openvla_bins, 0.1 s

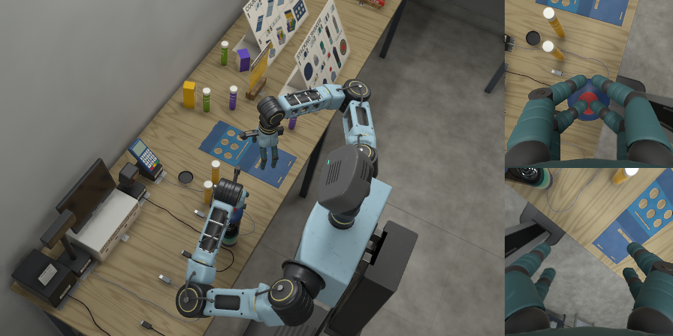R 38 -54 1751, -8 53 84, -25 -83 50, 92, tips 19 -54 131, 19 54 131, -19 55 131, -19 -55 131. L -60 97 1672, 3 13 99, 97 24 -6, 4, tips 19 10 131, 19 -10 131, -19 -9 130, -19 9 130. Base. Camera 1737, 7 -54 -84

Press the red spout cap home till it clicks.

127 128 129 128 128 128 210 128 128 128 128 128 128 128 128 128 128 128 128 127 128 128 128 128 128 11 128 128 128 128 128 128 128 127 129 128 128 128 128 128 128
